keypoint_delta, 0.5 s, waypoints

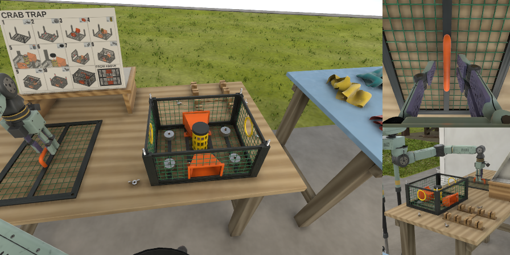R -520 504 421, 0 100 0, 99 0 12, 40. Base. Head -24 44. Camera 551, 0 69 72, 100 0 0

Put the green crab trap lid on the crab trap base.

R500507500539500505460499495 E499500
